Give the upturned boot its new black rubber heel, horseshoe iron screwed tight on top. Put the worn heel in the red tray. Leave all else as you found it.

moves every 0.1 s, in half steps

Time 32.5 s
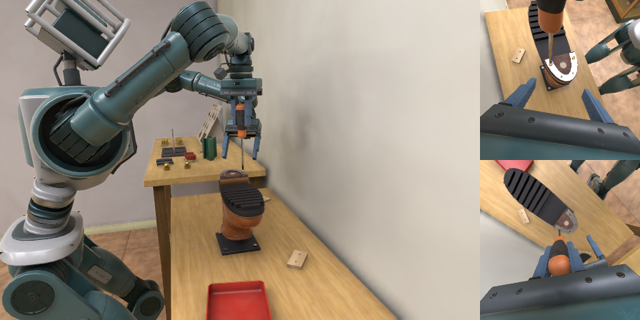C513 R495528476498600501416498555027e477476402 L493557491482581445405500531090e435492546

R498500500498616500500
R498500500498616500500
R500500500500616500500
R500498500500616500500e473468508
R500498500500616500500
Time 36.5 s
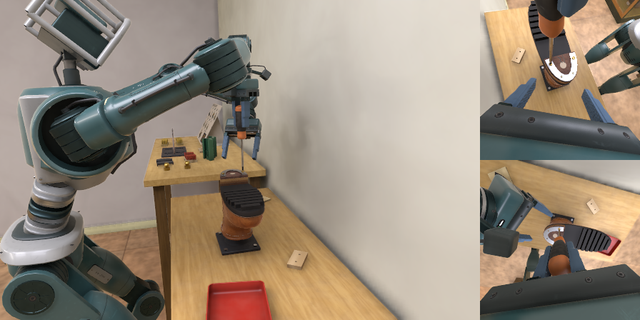C513 R495529476501600498562498421027e486491404 L493557491482581445405500531090e435492546

R500492500500544500500
R500494500500588500500
R500498500500612500500e490478498
R500500498500616500500
R500500498500614500500
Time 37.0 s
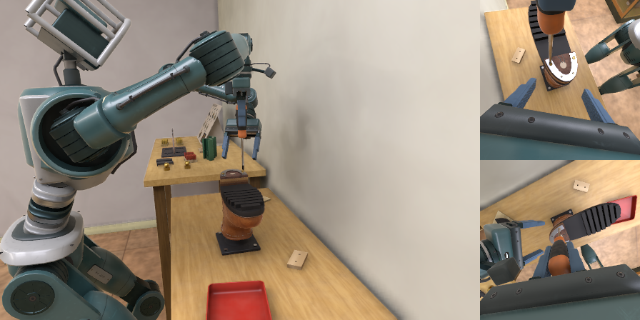C513 R495528476500600498494498400027e485488404 L493557491482581445405500531090e435492546

R500500500500616500500
R502500500500616500500e488476498
R500498500500616502500
R500498498500616502500
R500500498500616500500e485476496
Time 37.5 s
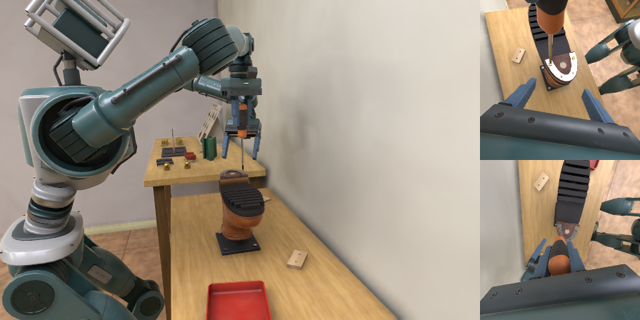C513 R495528476498600500410498456027e482483403 L493557491482581445405500531090e435492546

R500500500500616500500
R498498502500616500500
R498498500500616500500
R498498500498616500500e480470501
R500500500500614502500
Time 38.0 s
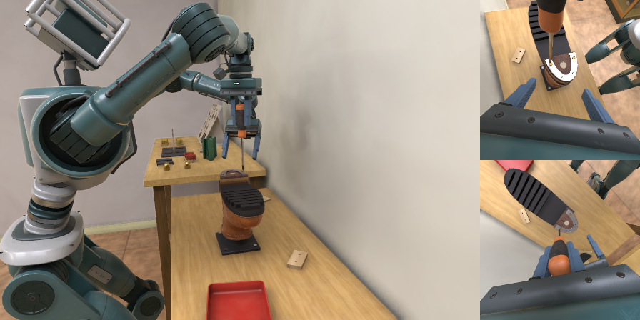C513 R495528476499600501417498555027e478476402 L493557491482581445405500531090e435492546

R500500500500616500500
R500500500500616500500e475470506
R498498500500616500500
R500498502500616500500
R500500500500616502500
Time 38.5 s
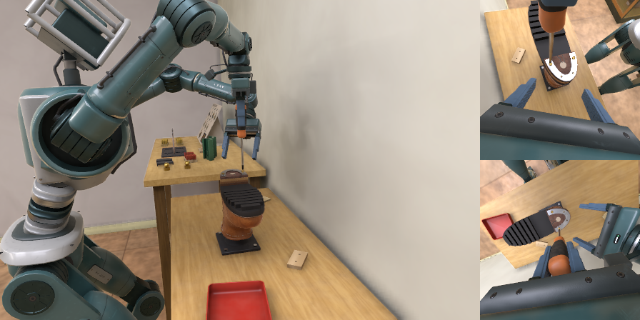C513 R495528476501600502506498600027e471469403 L493557491482581445405500531090e435492546

R500500500500616502500e481480511
R500502500498612500500e491492507
R500506502498594500500e501500504
R502510502500560500500
R500508500500492500500
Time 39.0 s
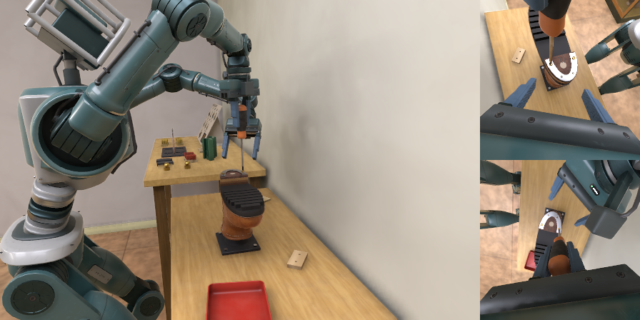C513 R495529476501600501580498561027e469466405 L493557491482581445405500531090e435491546

R500504498500428500500
R500504498500396500500
R502504498500388500500
R500504498500386500500
R502504498500386500500e521528493
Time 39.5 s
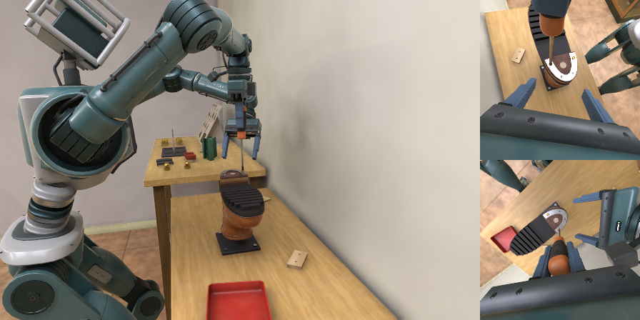C513 R495529476501600502510498599027e475473402 L493557491482581445405500531090e435492546

R502504498500388500500
R502504498500388500500
R502504498500386500500
R502504498500386500500e514520500
R500504498500386498500
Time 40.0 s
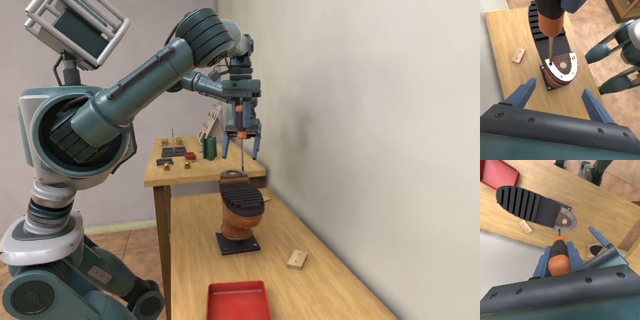C513 R495529476499600502428498570027e480479402 L493557491482581445405500531090e435492546

R500504498500386498500e510516502
R502504500500386500500
R502504500498388500500
R502504500500386500500
R502504498500386500500e510520502
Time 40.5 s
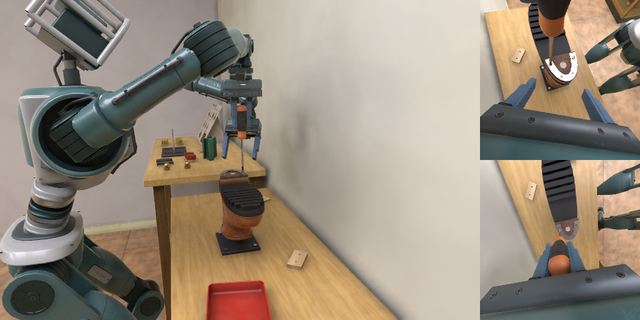C513 R495529476498600500405498468027e483485403 L493557491482581445405500531090e435492546

R502504498500386500500
R502504500500386498500
R502504500500386500500
R502504500500386500500e509516503
R502504500500386500500
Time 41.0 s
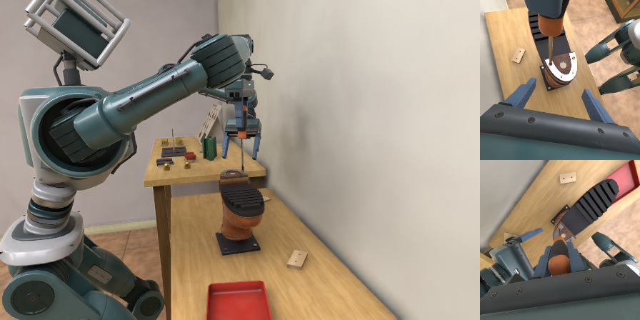C513 R495529476499600498477498403027e485490404 L493557491482581445405500531090e435492546

R500504500500386498500
R500504500500386498500
R500504500500394500500
R502504500500432500500
R502504500500472500500
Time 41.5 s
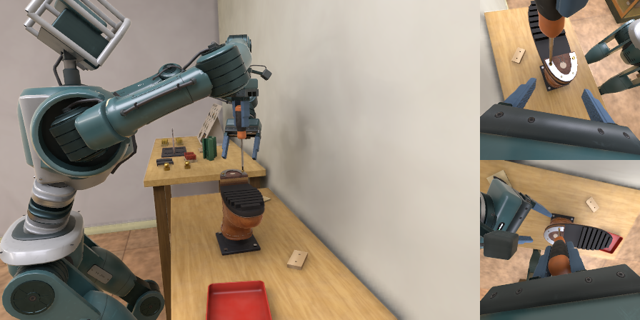C513 R495529477501600498560498420027e487494405 L493557491482581445405500531090e435492546

Re497496496
hold
hold
R502498498
R500494498500506500500e493482495
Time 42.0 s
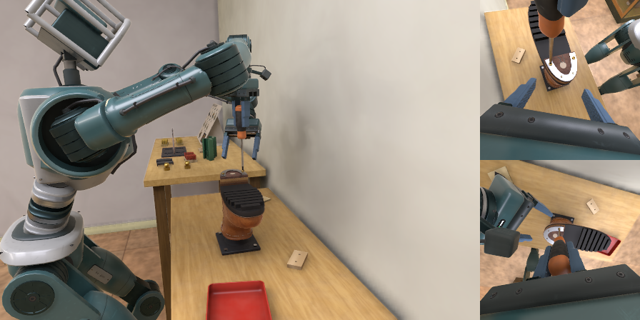C513 R495529477501600498562498421027e487493405 L493557491482581445405500531090e435492546

R500492498500546500500e487468494
R500494500500588500500e485468496
R500498500500610500500
R502500500500616500500
R500498500500616500500
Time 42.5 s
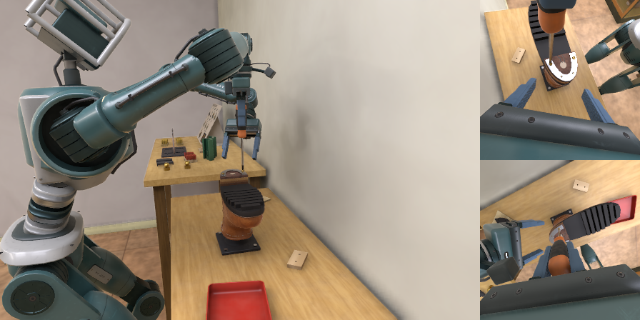C513 R495528476500600498493498400027e484487404 L493557491482581445405500531090e435492546

R500498500500616500500e488478498
R500498500500616500500
R500500500500616500500
R500500498500616500500e485476496
R498500498500616500500
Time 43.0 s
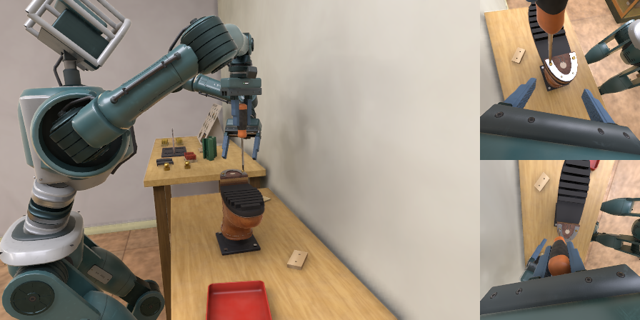C513 R495528476499600499410498455027e481481403 L493557491482581445405500531090e434492546

R498498500500616502500
R500500500500616502500
R502500500500616500500
R500500500498616500500
R498498500500616500500
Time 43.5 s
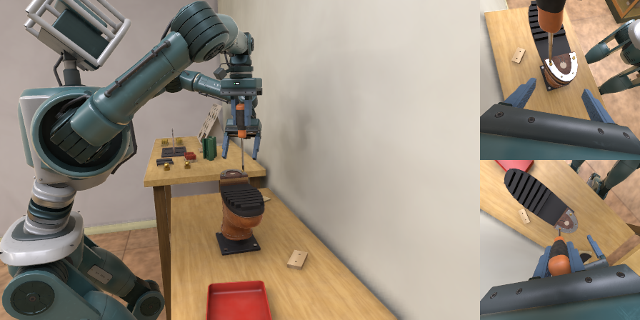C513 R495528476499600501417498555027e477476402 L493557491482581445405500531090e434492546

R498498502500616500500e478470503
R500500500500616500500
R500500500500616500500
R500500500500616502500e471470511
R500498500500616502500
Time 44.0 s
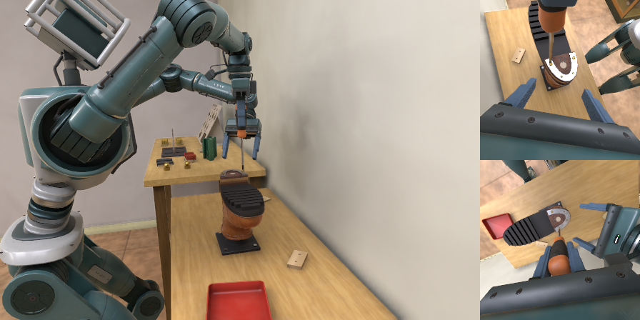C513 R495528476501600502495498600027e471468404 L493557491482581445405500531090e435492546

R500498500498616500500e480480511
R500502500498610500500e495494507
R500508500500592500500
R500510500500562500500e510508498
R500506500500492500500
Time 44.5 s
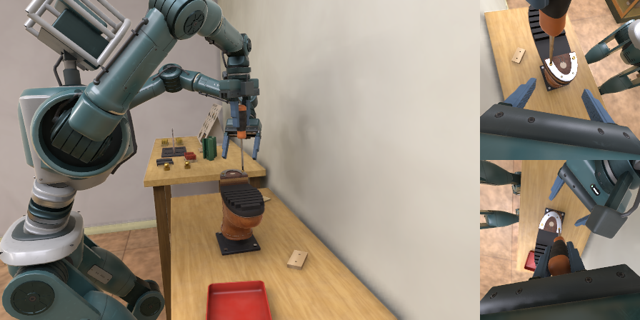C513 R495529476502600501577498563027e469466405 L493557491482581445405500531090e435492546

R502504500500428500500
R502504500500396500500
R500504500500388500500
R500504498500386500500
R502504498500386500500
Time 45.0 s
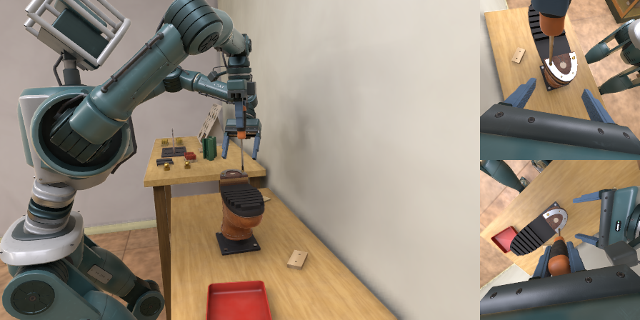C513 R495529476501600501520498598027e476474402 L493557491482581445405500531090e435492546

R502504498500386500500e519526495
R502504498500386500500
R500504498500386500500
R502504498500386500500e512518502
R502504498500386500500
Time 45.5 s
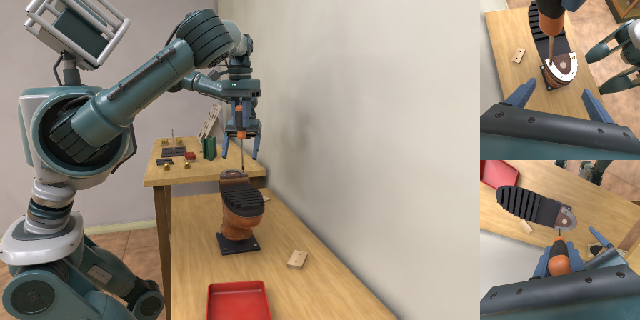C513 R495529476499600502422498562027e480480401 L493557491482581445405500531090e435492546

R500504500498388500500
R500504500498388498500e513522504
R502504498500386500500
R502504498500384500500
R502504498500386500500e511520504
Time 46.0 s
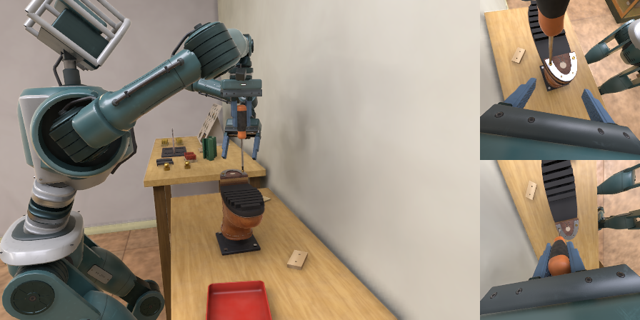C513 R495529476498600500405498468027e483486402 L493557491482581445405500531090e435492546

R502504500498386500500
R502504500498386500500
R502504500500386500500
R500504498500386500500e508516501
R500504498500386498500
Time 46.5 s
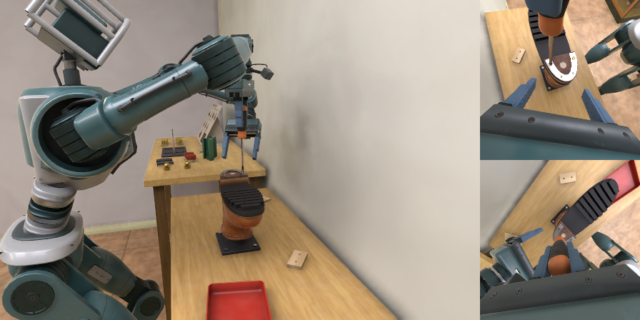C513 R495529476499600499476499403027e486490404 L493557491482581445405500531090e435491546

R500504500500386498500
R502504500500386500500
R502504500500394500500e502508502
R502504500500430500500
hold
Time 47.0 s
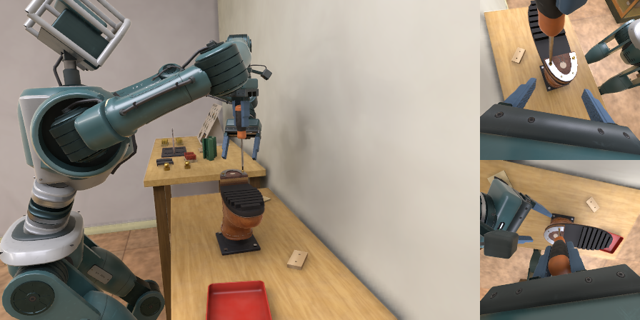C513 R495529476501600499560499420027e487493404 L492557491482581445405500531090e435492546

hold
hold
R500504500498544500500e496490499
R500504500498590500500
R500504500498614500500
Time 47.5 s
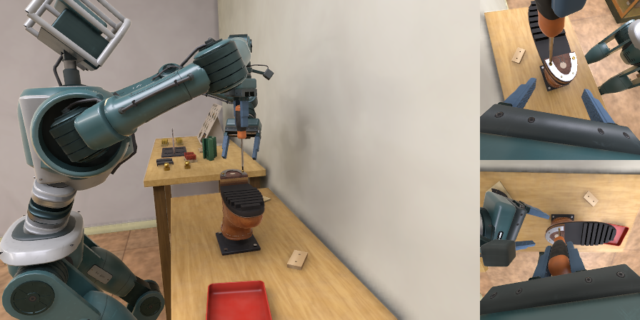C513 R495529476500600498535498406027e486491404 L493557491482581445405500531090e435492546

R502504498500616500500e491482495
R502504498500616500500
R502504498500616500500
R502504500498616500500e489478496
R502504500498610500500
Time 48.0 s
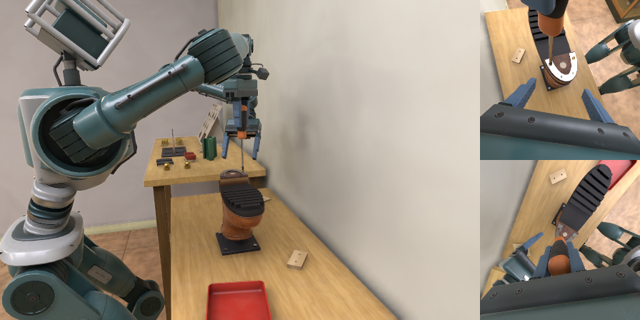C513 R495529476498600499437498423027e484487403 L493557491482581445405500531090e434492546

R500498500498570500500
R500492498500534500500
R500492498500550500500
R500494498500588500500
R500498500498612500500e484474499
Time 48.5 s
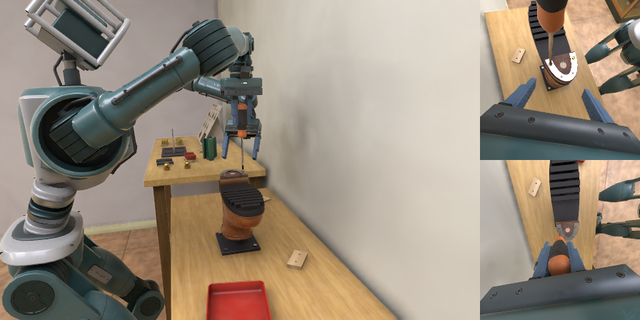C513 R495528476498600500403498475027e482483402 L493557491482581445405500531090e435492546

R500500500498616500500
R500500502500616500500
R498500500500614500500e482472499
R498498500500614500500
R498498500500616500500
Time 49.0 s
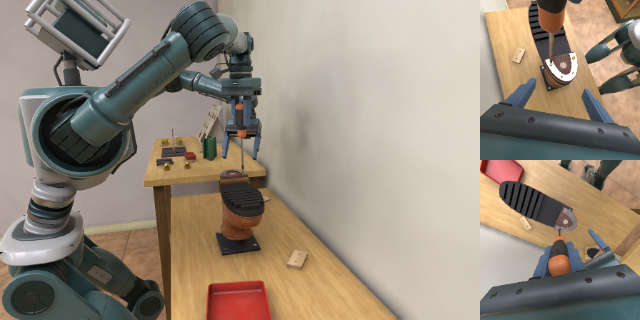C513 R495528476499600501429498571027e477476402 L493557491482581445405500531090e435492546

R500500500500616500500
R502500500500616500500e477470508
R500498502500616500500
R498498502500616500500
R500500500500616502500
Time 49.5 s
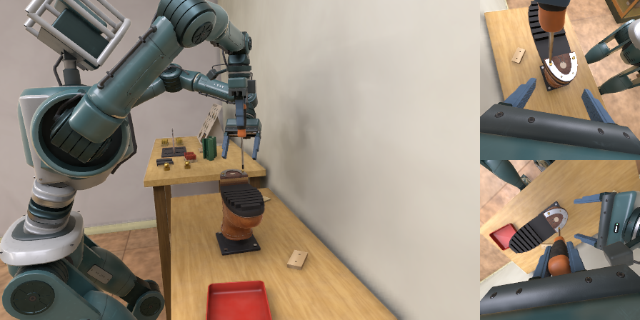C513 R495528476501600502526498597027e471469404 L493557491482581445405500531090e435492546

R502502500500612502500
R500506500500582500500e491492507
R498510500498542500500
R500508500500480500500
R502506500500424500500
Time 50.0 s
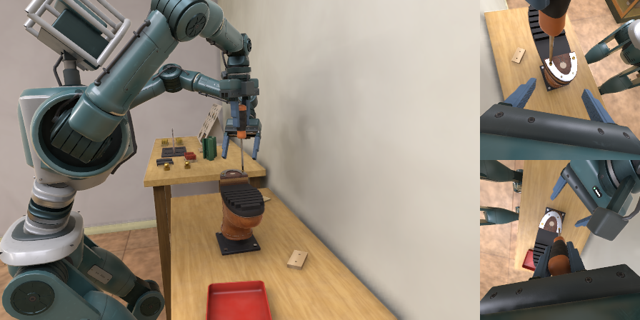C513 R495529476502600501571498571027e470467405 L493557491482581445405500531090e434492546

R502506498500396500500
R502504498500390500500
R500504498500388500500
R500504498500388500500
R502504498500388500500e519524495
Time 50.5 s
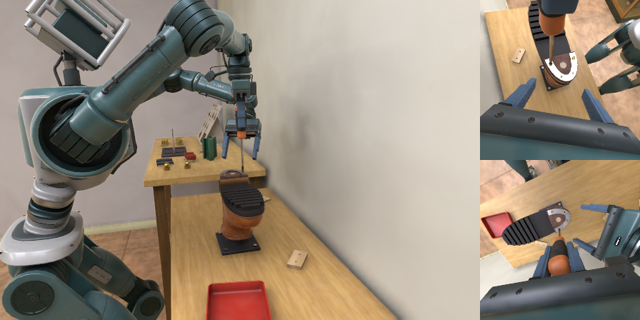C513 R495529476500600502483498599027e476475402 L493557491482581445405500531090e434492546

R502504498500388500500
R502504500500390500500
R502504500500388500500e512520502
R502504500500388500500
R500504498500388498500
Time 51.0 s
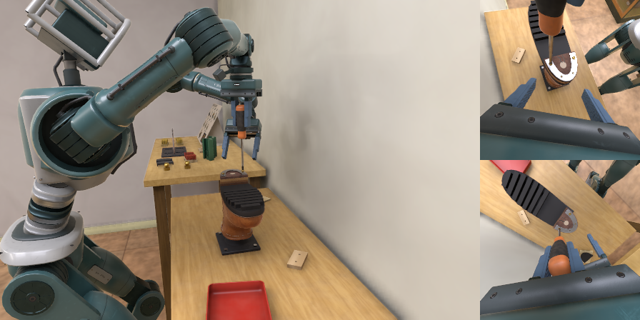C513 R495529476498600501409498541027e480480402 L493557491482581445405500531090e435492546

R500504498500388498500e514520502
R502504498500390500500
R502504500500390500500
R502504500500390500500
R502504500500388500500e511520504
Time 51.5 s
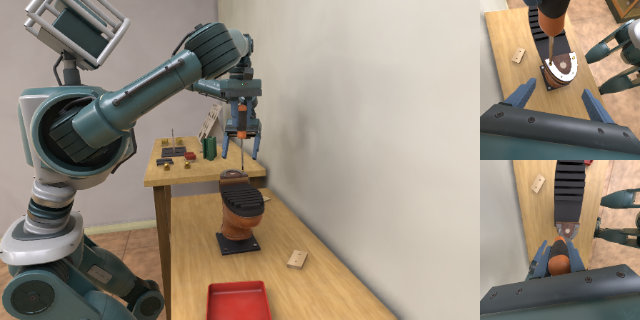C513 R495529476499600500415499447027e483486403 L493557491482581445405500531090e435492546

R502504500500388500500
R502504500500388500500
R502504500500390500500
R500504500500390500500e507516503
R500504500500388498500
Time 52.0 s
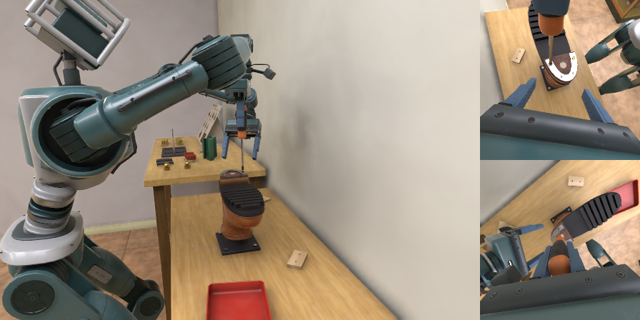C513 R495529476499600499497499400027e486490404 L493557491482581445405500531090e435492546

R500504500500388498500
R502504500500396500500
R502504500500432500500
R502504500500472500500
hold
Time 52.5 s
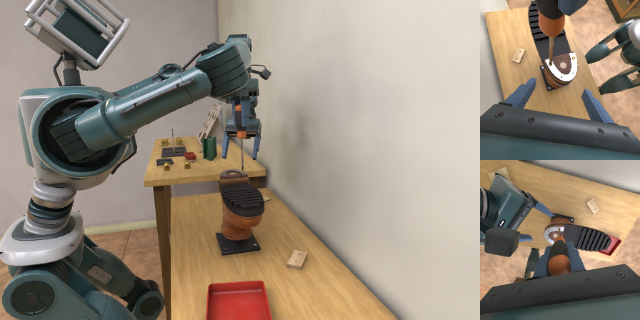C513 R495529476501600499562498421027e487493405 L493557491482581445405500531090e434492546

hold
R502504500500544500500e495490497
R502504500500592500500
R502504498500614500500
R502504498500616500500e493482495
